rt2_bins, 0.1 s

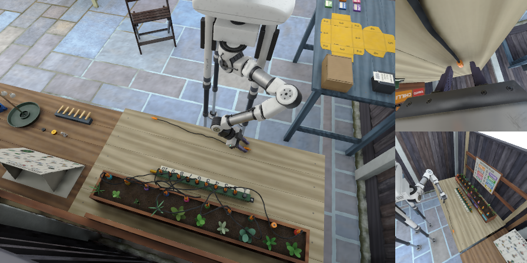R 541 182 23, 3 76 -65, -100 4 0, 41. Base. Camera 1146 114 1151, -48 -16 -86, -29 96 -2

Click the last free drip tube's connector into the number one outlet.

0 127 128 127 128 128 128 204 128 128 128
